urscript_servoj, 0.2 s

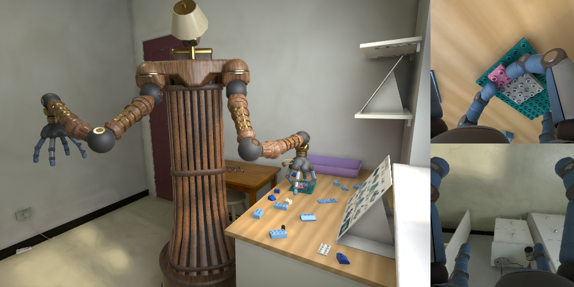R joints 17 65 75 123 -75 -115 -144, 230 -701 286, 0 0 -100, 98 17 0, 195, tips 0 -110 179, 109 0 179, 0 109 179, -109 0 179. L joints -7 56 116 128 -48 -93 -73, 223 579 33, 1 0 -100, -58 -82 0, 25, tips 0 22 163, 138 0 164, 0 -23 162, -138 0 164. Torso joints 369. Base. Camera 1487 -11 566, -98 8 -20, 9 100 -4
servoj([0.2998, 1.1266, 1.3162, 2.1523, -1.3061, -2.0127, -2.5086]) # right
rq_move(0) # right
set_thumb([0.000, -0.110, 0.179]) # right
set_index([0.109, 0.000, 0.179]) # right
set_middle([0.000, 0.109, 0.179]) # right
set_ring([-0.109, 0.000, 0.179]) # right
servoj([-0.1254, 0.9824, 2.0242, 2.2263, -0.8399, -1.6288, -1.2682]) # left
rq_move(222) # left
set_thumb([0.000, 0.022, 0.163]) # left
set_index([0.138, 0.000, 0.164]) # left
set_middle([0.000, -0.023, 0.162]) # left
set_ring([-0.138, 0.000, 0.164]) # left
set_torso([0.369])
set_base([0.000, 0.000, 0.0000])

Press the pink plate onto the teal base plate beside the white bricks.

servoj([-0.1262, 0.9708, 2.0437, 2.2056, -0.8195, -1.6114, -1.2626]) # left
rq_move(225) # left
set_thumb([0.000, 0.021, 0.162]) # left
set_index([0.137, 0.000, 0.165]) # left
set_middle([0.000, -0.021, 0.161]) # left
set_ring([-0.137, 0.000, 0.165]) # left
set_base([0.000, 0.000, -0.0002])
